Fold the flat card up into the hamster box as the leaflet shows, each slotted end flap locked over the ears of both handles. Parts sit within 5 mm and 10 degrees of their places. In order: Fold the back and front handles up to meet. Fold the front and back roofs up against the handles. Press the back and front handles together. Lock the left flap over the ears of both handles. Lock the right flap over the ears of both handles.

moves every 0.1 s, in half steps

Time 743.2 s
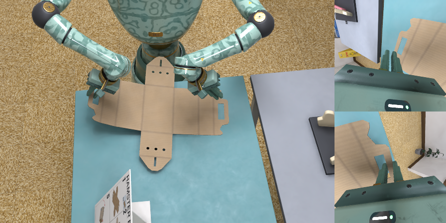C557 R419837491440580502420440503015e393759517 L536838486560580498420560504007e568772513

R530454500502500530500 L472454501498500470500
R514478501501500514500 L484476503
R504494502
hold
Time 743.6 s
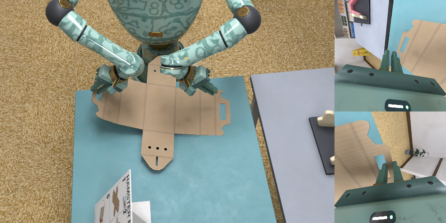C557 R422832491430571502429430503015e404755515 L532832486570571497429570503007e557764510

L500500502500500500527
L504506502500500506500
L510516501501500516500e532512508
R494508500500500494500 L514526501501500526500e553522515
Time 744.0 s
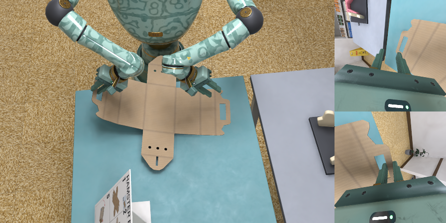C557 R422832491430572502429430503015e404755515 L533833486568573497427568503034e561766511

R488522501499500486500 L516532501502500532500
R480536501499500478500 L516536501502500534500
R472546501499500472500 L518536501502500534500
R470556504498500466500 L518534501502500534500
